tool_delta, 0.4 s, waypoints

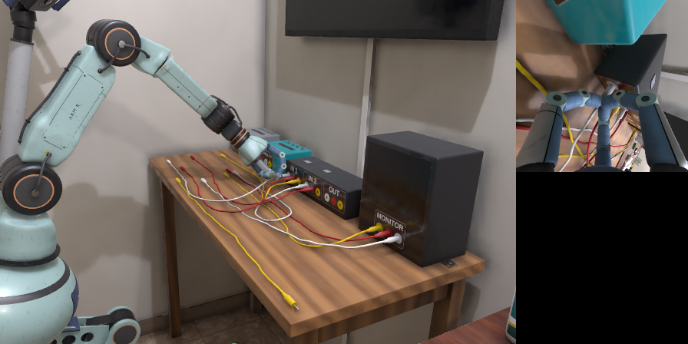R 70 403 1179, 73 68 -7, 53 -62 -58, 0, tips 0 -8 132, 5 4 130, -7 8 134. Base. Camera 436, 0 31 95, 100 -1 0

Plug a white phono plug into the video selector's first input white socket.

R500500501500501500519t500521482i479486476m526482469 B501500500
